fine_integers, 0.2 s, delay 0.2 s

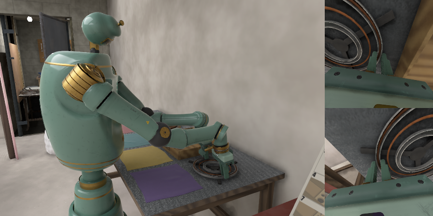R 600 -107 24, 19 2 -98, -14 99 -1, 12. L 570 93 26, 19 3 -98, -16 99 0, 13. Base. Camera 232 -1000 540, 10 97 -22, 99 -10 -1
60048,-10716,2373,-2123,29421,32,1249,56951,9312,2557,-2364,29422,225,1252,0,0,0

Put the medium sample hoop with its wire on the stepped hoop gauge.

60050,-10759,2716,-2128,29415,36,0,56966,9351,2850,-2362,29419,230,1,4,-9,0
